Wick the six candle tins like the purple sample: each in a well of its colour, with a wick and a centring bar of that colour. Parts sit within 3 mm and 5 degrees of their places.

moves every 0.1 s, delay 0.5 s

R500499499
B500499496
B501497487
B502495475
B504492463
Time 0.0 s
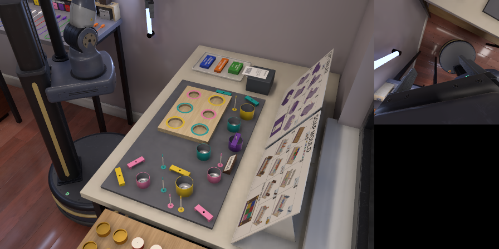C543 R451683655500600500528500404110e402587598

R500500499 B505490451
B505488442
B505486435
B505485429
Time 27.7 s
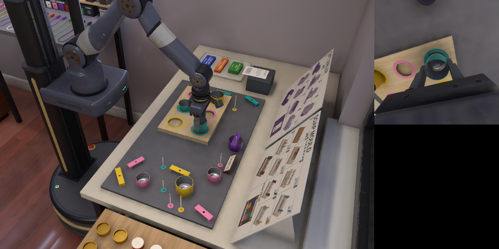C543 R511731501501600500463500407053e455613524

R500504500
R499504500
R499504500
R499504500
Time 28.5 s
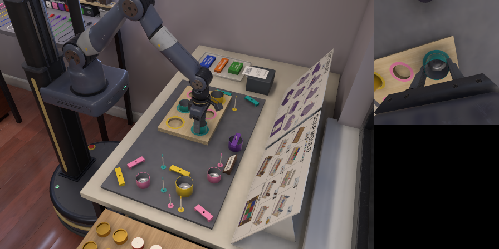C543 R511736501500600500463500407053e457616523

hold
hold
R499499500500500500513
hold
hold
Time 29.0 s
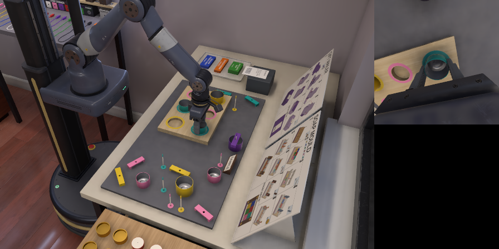C543 R511737501500600500463500407053e457616523

hold
hold
hold
R499486500
R499473498
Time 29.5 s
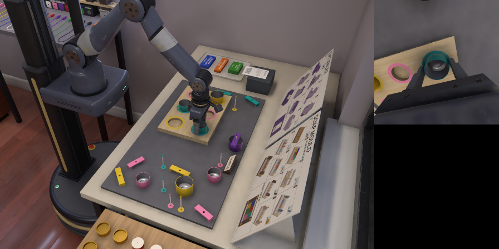C543 R511737501500600500463500407066e458616523

R501467490
R503469479
R505474465500499500500
R507481455500498500500
R508486450499498500500
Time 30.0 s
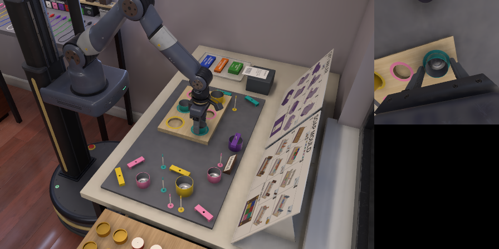C543 R511731501501600500463500407066e455613524

R508490449499498500500
R508492448500498499500
R509494447500498499500
R508496448499498499500
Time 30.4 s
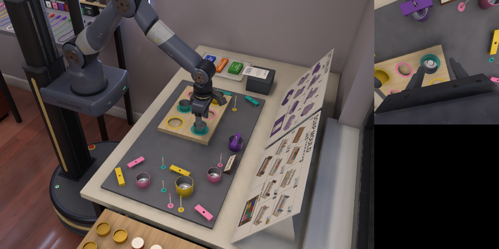C543 R513721489501600500464500407066e452612521

R508500450499498500500
R507506454499498500500
R507513461499498499500
R504522477
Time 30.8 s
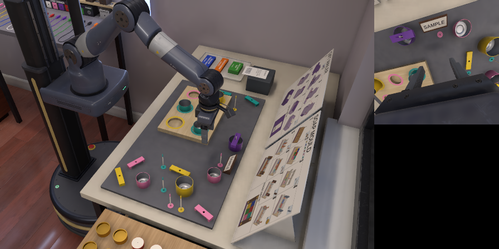C543 R518716464501600500467501406066e454622507

R502530490
R500528498
R499521500
R499511500
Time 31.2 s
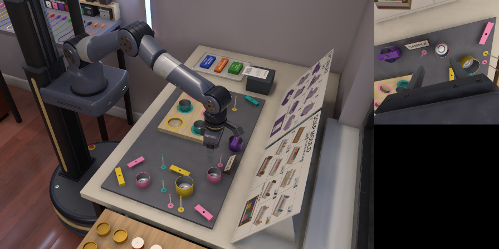C543 R522718446501600500469500405066e457635499

R499504501500500500500
hold
R500498501
hold
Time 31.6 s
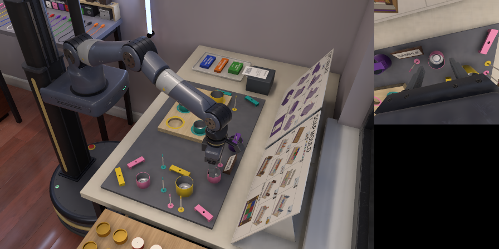C543 R522731441502600499470500405066e460647494

R499500500
R499505500
R499510500
R500512501
